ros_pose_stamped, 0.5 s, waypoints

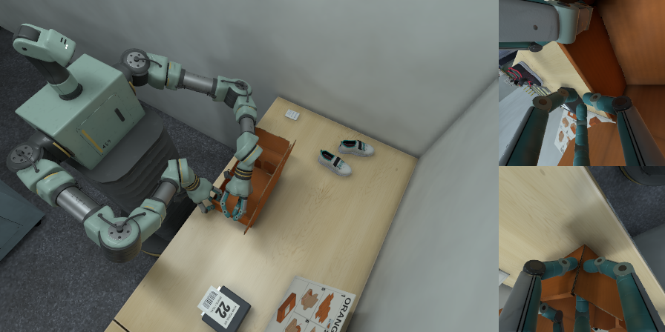R 439 34 52, 36 10 -93, -33 94 -2, 8, tips 0 -16 142, 8 7 140, -8 6 141. L 542 20 107, 13 -69 -71, -1 72 -70, 12, tips 0 10 144, 14 -8 147, -13 -8 147. Base. Camera 803 -212 1111, -28 38 -88, 85 53 -4
right_pose: {position: {x: 0.4394, y: 0.0341, z: 0.0523}, orientation: {x: -0.165, y: 0.968, z: 0.020, w: 0.189}}
right_gripper: {position: 0.0084}
right_thumb: {thumb_x: 0.0000, thumb_y: -0.0159, thumb_z: 0.1424}
right_index: {index_x: 0.0084, index_y: 0.0067, index_z: 0.1404}
right_middle: {middle_x: -0.0080, middle_y: 0.0058, middle_z: 0.1414}
left_pose: {position: {x: 0.5417, y: 0.0203, z: 0.1068}, orientation: {x: -0.030, y: 0.925, z: -0.374, w: 0.057}}
left_gripper: {position: 0.0118}
left_thumb: {thumb_x: 0.0000, thumb_y: 0.0101, thumb_z: 0.1438}
left_index: {index_x: 0.0137, index_y: -0.0080, index_z: 0.1467}
left_middle: {middle_x: -0.0135, middle_y: -0.0080, middle_z: 0.1467}
base: {forward: 0.0000, left: 0.0000, turn_left: 0.000}

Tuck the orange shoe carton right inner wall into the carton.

right_pose: {position: {x: 0.4426, y: 0.0335, z: 0.0504}, orientation: {x: -0.163, y: 0.968, z: 0.018, w: 0.190}}
right_gripper: {position: 0.0287}
right_thumb: {thumb_x: 0.0000, thumb_y: -0.0246, thumb_z: 0.1449}
right_index: {index_x: 0.0197, index_y: 0.0125, index_z: 0.1444}
right_middle: {middle_x: -0.0214, middle_y: 0.0135, middle_z: 0.1448}
left_pose: {position: {x: 0.5394, y: 0.0472, z: 0.1524}, orientation: {x: -0.028, y: 0.944, z: -0.327, w: 0.045}}
left_gripper: {position: 0.0446}
left_thumb: {thumb_x: 0.0000, thumb_y: 0.0569, thumb_z: 0.1513}
left_index: {index_x: 0.0187, index_y: -0.0110, index_z: 0.1467}
left_middle: {middle_x: -0.0190, middle_y: -0.0110, middle_z: 0.1467}
base: {forward: 0.0002, left: 0.0000, turn_left: 0.000}
